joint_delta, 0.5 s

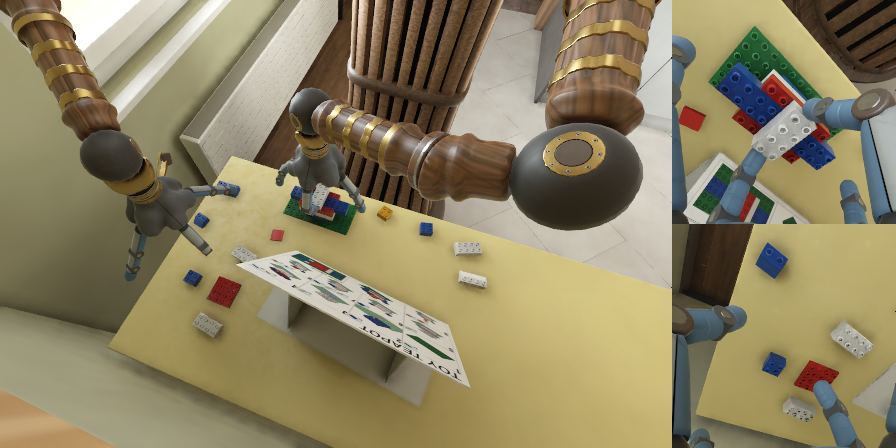R joints 60 88 -119 107 78 -62 -20, 603 -355 809, 0 0 -100, 34 94 0, 106, tips 0 -63 179, 146 0 157, 0 63 179, -146 0 158. L joints 7 78 -119 116 65 -71 117, 380 -107 784, 0 0 -100, -100 1 0, 61, tips 0 39 178, 115 0 177, 0 -41 178, -116 0 177. Torso joints 353. Base. Camera 785 94 1493, -43 -16 -89, -35 94 0

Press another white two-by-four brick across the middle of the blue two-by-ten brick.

R418454471507433509552500i500500501m500500500r500500500 L523532515547523488487539t500522500i519500489m500479500r482500489 T499 B500500500
